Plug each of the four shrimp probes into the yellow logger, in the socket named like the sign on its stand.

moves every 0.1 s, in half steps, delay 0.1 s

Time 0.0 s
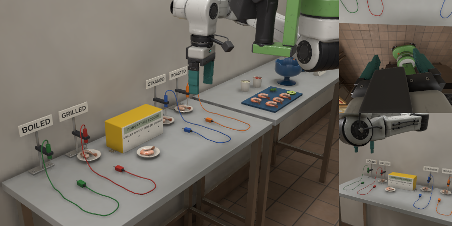C523 R522600539500600500547500588094e565553609

hold
B502500499
B507500497
B514501494
B521501491
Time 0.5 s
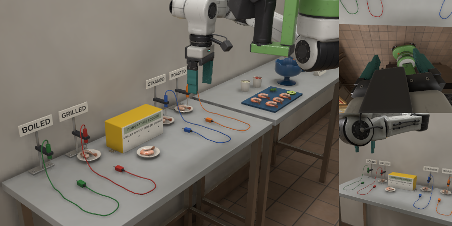C523 R520600541500600500547500588094e564553610

B527501488
B531501487
B533502486
B534502485
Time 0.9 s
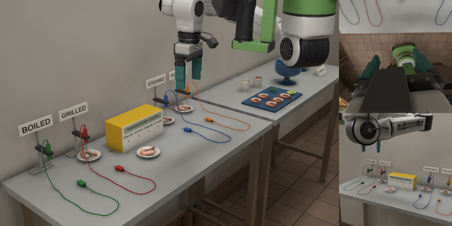C523 R511600552500600500551500586094e558552618

B534501485
B532501486
B528501487
B523501490
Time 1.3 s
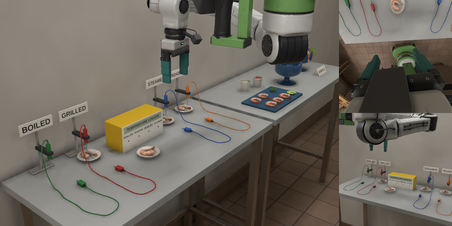C523 R501600566500600500554500584094e551553630

B517501493
B511501495
hold
hold
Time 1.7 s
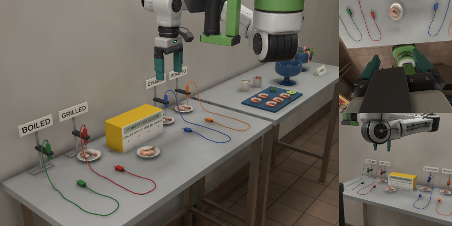C523 R497600572500600500556500583094e547553636

hold
hold
R489516498502500501460
R476536493502500504460
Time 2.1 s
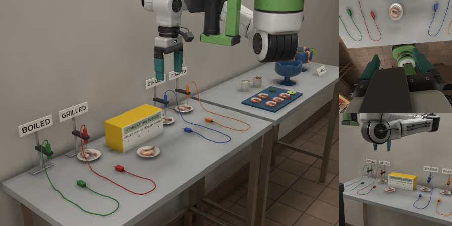C523 R497601572500600500556500583094e547553636

R460558487504500505460
R451574486504502508500
R445582484506502509460
R444586483508500510462
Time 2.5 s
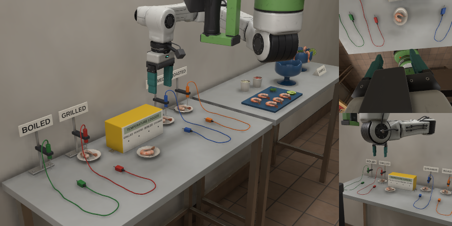C523 R488614569496600503557500582072e540558634

R442586482508500510500
R444586483505500511500
R442586485505500511500
R442586485507502512500
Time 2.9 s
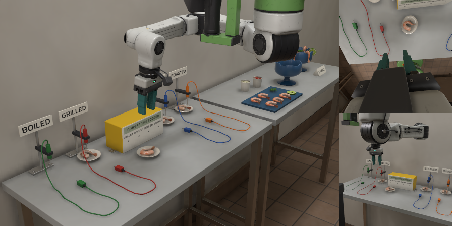C523 R476633566489599508557500582038e530566630

R442588485508502510500e458554469
R444588486508500510500
R446590490507500512500
R450588492505502511500
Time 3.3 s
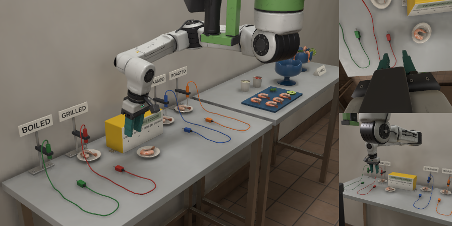C523 R463652563482598513557499582038e521577623

R456586497
R462580498501500503500
R474562502
R488542504
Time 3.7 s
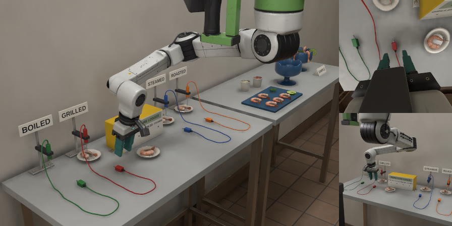C523 R455670562479597515558500582038e515587616

R496520502
hold
hold
hold
hold
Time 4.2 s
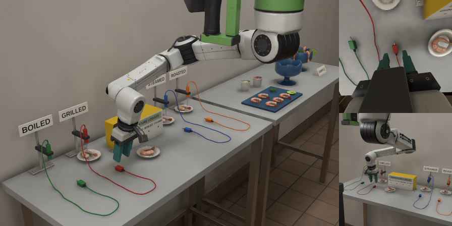C523 R454674562479597515558500582038e515590615

hold
R500498500
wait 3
R498518503
R497536505
R495548504e502532489
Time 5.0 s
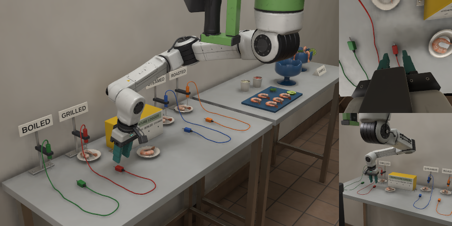C523 R453676563479597515558500582038e515590615

R496546502500498500462e502532489
R498540503
R499530502
R500516500
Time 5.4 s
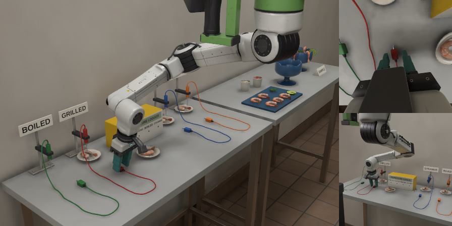C523 R452685564479597515557500582038e515596613

hold
hold
hold
hold
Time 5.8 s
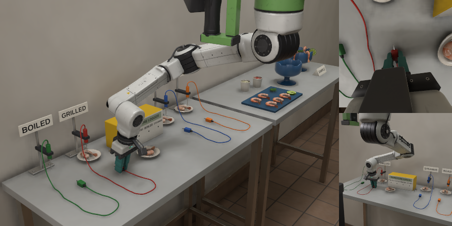C523 R452687563479597515557500582017e515597612

hold
R504478505
R511458515500502500500
R526444537500504500500
R540446559500504500500
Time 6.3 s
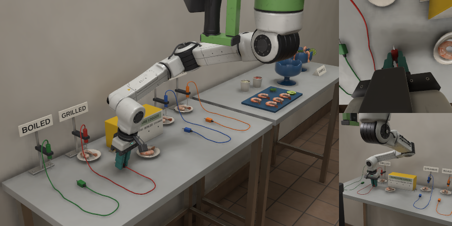C523 R453682565479597515558500582017e516595614

R550466580500508500500e566474560
R553490589501510498500e574488555
R542504587501510498500
R527508577500508500500
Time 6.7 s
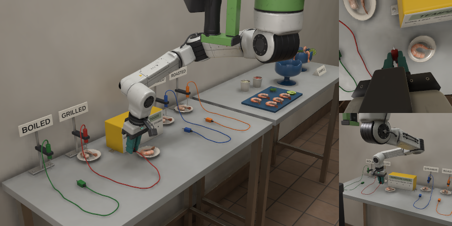C523 R463675580479597516562500579017e529589626

R505510557
R491510538
R490504518
hold
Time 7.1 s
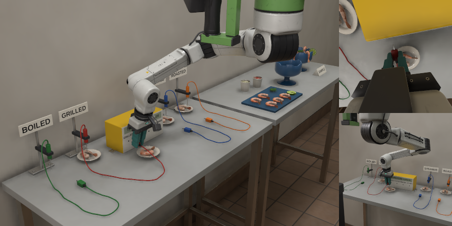C523 R465677593480597517564500576017e536588631

R499498502
hold
hold
hold
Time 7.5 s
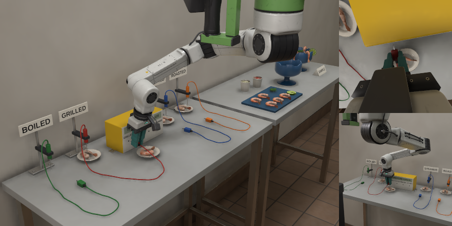C523 R465677594480597517564500576017e537588631

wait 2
R501500498
R500500500
R496500502
R489500505
R487500508
R489500509
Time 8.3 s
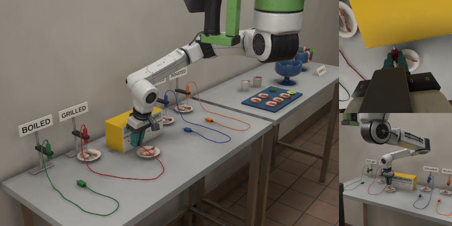C523 R464677594480597517565500576017e536588631

R490500508
R489500509
R488500511
R487500513
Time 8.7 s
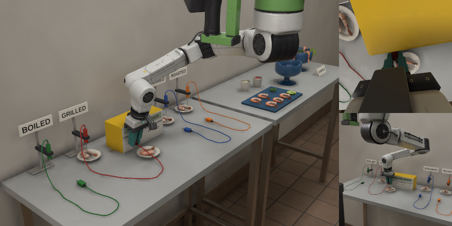C523 R462677596480597517565500576017e535588630

R487500513
R483500515
R483500515
hold
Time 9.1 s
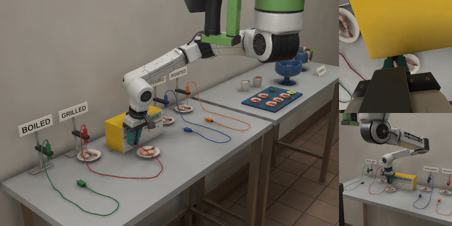C523 R460677597481597516565500576017e535588630

hold
R498500503
R504500498
R505500496
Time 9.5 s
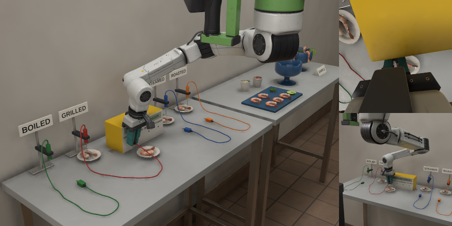C523 R460677597480597516565500576017e535588630

hold
hold
R505500496499500497521
hold
hold
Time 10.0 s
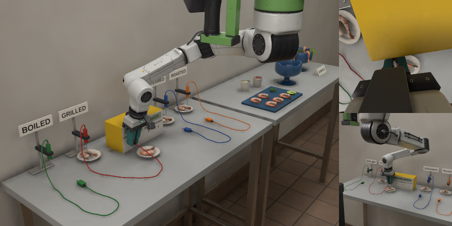C523 R460677597480596517564500576017e535588630

hold
hold
hold
hold
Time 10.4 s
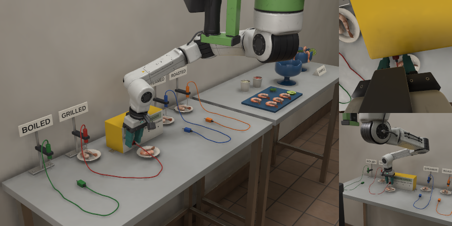C523 R461678597481597517564500577038e535588630

hold
R504488498
R510468492e512490508
R505452475e499480504
R492448448500502500500
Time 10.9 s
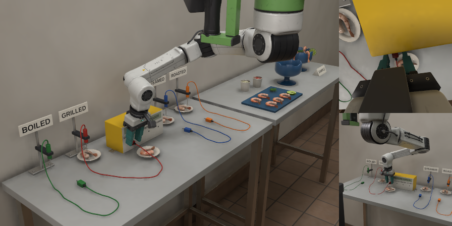C523 R462675596481597517564500576038e536587631

R471462425
R451486416500502500500
R439506412
R434512409500502500500
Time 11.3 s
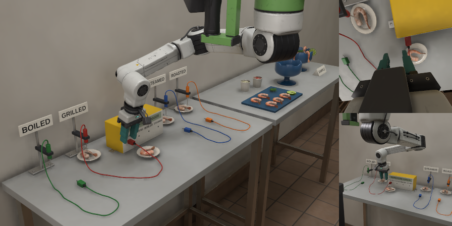C523 R456667582481597517565500576038e525584625

R436512410e425526425
R436514410499502502500
R434514412
R434512412502502501500
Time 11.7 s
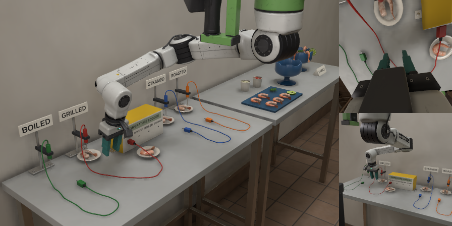C523 R442670563481597517566500575038e509588609

R436510413
R439510415499502502500
R449510429499502502500
R463506451
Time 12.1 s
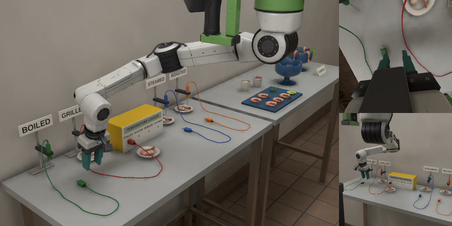C523 R429673545482597518568500574038e496591589

R479502474
R491500489
hold
hold
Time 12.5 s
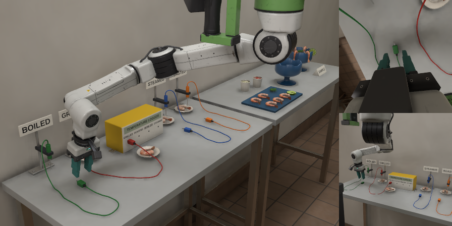C523 R423674538481597518568500573038e493592580

hold
R499518504
R497536505
R497546505
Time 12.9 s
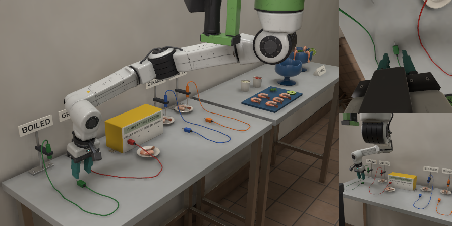C523 R423676538481597518568500573038e493592580

R497544505500500500462
R499538504
R499530502
R500516500
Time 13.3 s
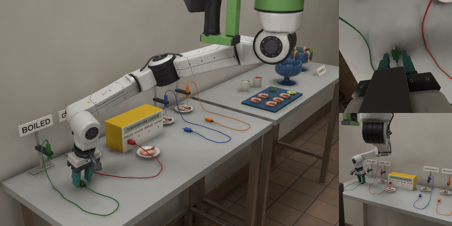C523 R422685539481597518568500573033e493597577

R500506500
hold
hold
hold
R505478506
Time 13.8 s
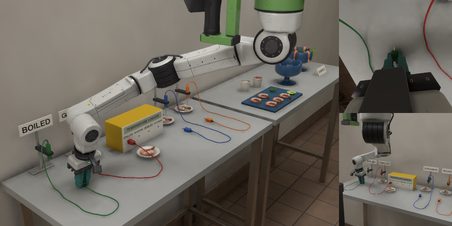C523 R422687539481597518568500573017e493598576

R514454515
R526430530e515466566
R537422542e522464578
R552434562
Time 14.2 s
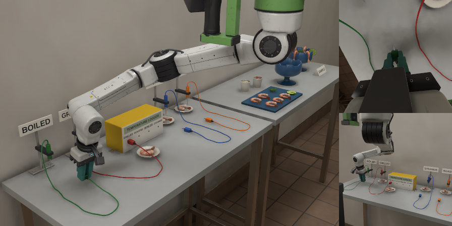C523 R425678542481597518568500574018e495594584

R566458577501498498500
R575480585
R577494586
R577500586
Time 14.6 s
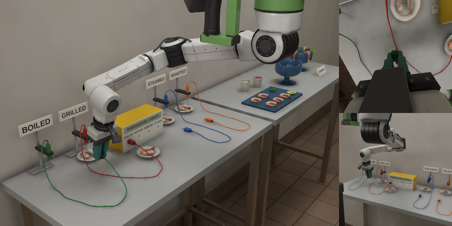C523 R438668557480596518567500574017e504588604

R577500586500498500500e578496580
R577500586
R577500586
R577500586
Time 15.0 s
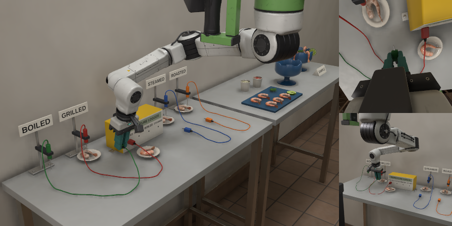C523 R454668575480596517566500575017e521586621

R577498586499498497500
R575500585e598486552
R574500587e604488547
R572502586500498500500
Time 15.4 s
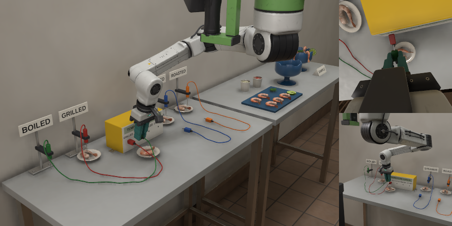C523 R470668594481597517566500576017e540582634

R567506582
R545522569
R520534555
R500538536
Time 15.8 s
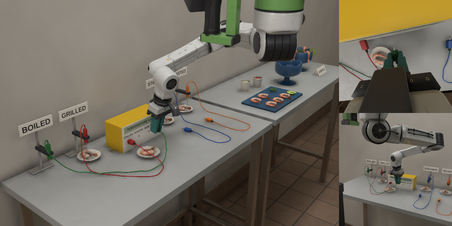C523 R483671610480597517565500576017e559580640

R493534522
R492520509
R496506502
hold
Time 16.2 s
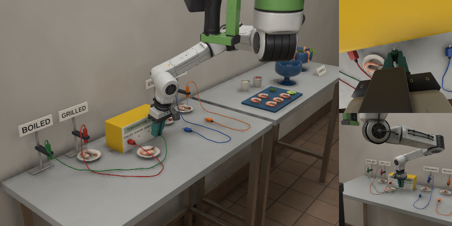C523 R483677616481597517565500576017e560583640

hold
hold
R497500505
R490500510
R488498511
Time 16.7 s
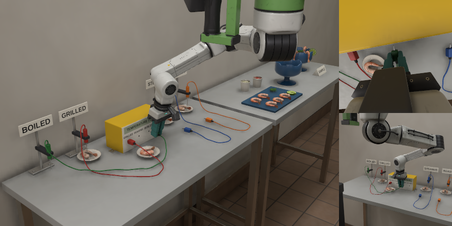C523 R482678616481597517565500576017e560583640

R489498509
R489498509
R489500509
R488500511
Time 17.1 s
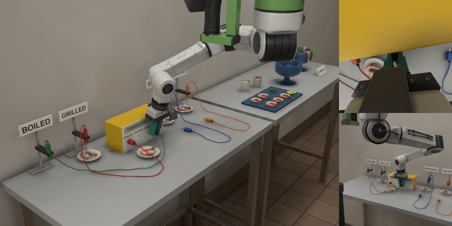C523 R480677618481597516565500576017e558583639

R487500513
R485500514
R482500516
hold
